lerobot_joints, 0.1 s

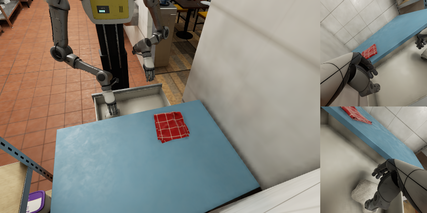R joints 0 21 -54 94 -21 -57 65, 443 -108 782, 0 0 -100, 100 4 0, 74, tips 11 6 134, 25 96 135, 6 96 135, -12 97 132. L joints -16 32 -50 129 -30 -68 58, 358 171 934, 14 0 -99, -99 1 -14, 24, tips 15 -31 134, 25 -71 135, 6 -71 135, -11 -71 131. Torso joints 930. Base. Camera 1196 -134 1642, -59 31 -75, 36 93 10
{"right_j1.pos": 0.5, "right_j2.pos": 20.9, "right_j3.pos": -54.3, "right_j4.pos": 94.3, "right_j5.pos": -21.4, "right_j6.pos": -57.2, "right_j7.pos": 65.0, "right_grip.pos": 71, "right_thumb_x.pos": 11.3, "right_thumb_y.pos": 6.0, "right_thumb_z.pos": 133.8, "right_index_x.pos": 24.8, "right_index_y.pos": 96.0, "right_index_z.pos": 135.3, "right_middle_x.pos": 6.3, "right_middle_y.pos": 96.3, "right_middle_z.pos": 135.5, "right_ring_x.pos": -11.7, "right_ring_y.pos": 96.8, "right_ring_z.pos": 131.6, "left_j1.pos": -16.1, "left_j2.pos": 31.8, "left_j3.pos": -50.5, "left_j4.pos": 129.2, "left_j5.pos": -29.9, "left_j6.pos": -67.6, "left_j7.pos": 58.2, "left_grip.pos": 23, "left_thumb_x.pos": 15.2, "left_thumb_y.pos": -30.5, "left_thumb_z.pos": 134.3, "left_index_x.pos": 25.4, "left_index_y.pos": -71.0, "left_index_z.pos": 135.3, "left_middle_x.pos": 6.2, "left_middle_y.pos": -70.9, "left_middle_z.pos": 135.5, "left_ring_x.pos": -10.9, "left_ring_y.pos": -71.0, "left_ring_z.pos": 130.9, "t1.pos": 930.4, "forward.pos": 0.0, "left.pos": 0.0, "turn_left.pos": 0.0}

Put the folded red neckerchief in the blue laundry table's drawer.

{"right_j1.pos": 0.5, "right_j2.pos": 21.7, "right_j3.pos": -53.8, "right_j4.pos": 99.7, "right_j5.pos": -19.5, "right_j6.pos": -61.8, "right_j7.pos": 62.4, "right_grip.pos": 72, "right_thumb_x.pos": 11.6, "right_thumb_y.pos": 5.3, "right_thumb_z.pos": 134.1, "right_index_x.pos": 24.8, "right_index_y.pos": 96.1, "right_index_z.pos": 135.3, "right_middle_x.pos": 6.2, "right_middle_y.pos": 96.6, "right_middle_z.pos": 135.1, "right_ring_x.pos": -11.6, "right_ring_y.pos": 97.0, "right_ring_z.pos": 131.6, "left_j1.pos": -16.1, "left_j2.pos": 31.8, "left_j3.pos": -50.5, "left_j4.pos": 129.2, "left_j5.pos": -29.9, "left_j6.pos": -67.7, "left_j7.pos": 58.2, "left_grip.pos": 23, "left_thumb_x.pos": 14.8, "left_thumb_y.pos": -30.8, "left_thumb_z.pos": 134.6, "left_index_x.pos": 25.4, "left_index_y.pos": -71.0, "left_index_z.pos": 135.3, "left_middle_x.pos": 6.1, "left_middle_y.pos": -71.0, "left_middle_z.pos": 135.4, "left_ring_x.pos": -10.9, "left_ring_y.pos": -71.0, "left_ring_z.pos": 130.9, "t1.pos": 930.2, "forward.pos": 0.0, "left.pos": 0.0, "turn_left.pos": 0.0}
